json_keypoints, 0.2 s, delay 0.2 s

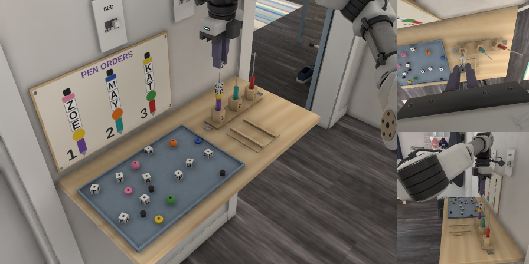R 701 37 198, 0 0 -100, 5 -100 0, 15. Camera 170 684 670, 52 -56 -65, -73 -68 -1
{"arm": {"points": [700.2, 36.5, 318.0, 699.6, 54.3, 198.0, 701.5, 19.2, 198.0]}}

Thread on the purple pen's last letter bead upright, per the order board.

{"arm": {"points": [700.1, 38.3, 290.4, 699.9, 48.6, 170.5, 701.0, 28.6, 170.4]}}
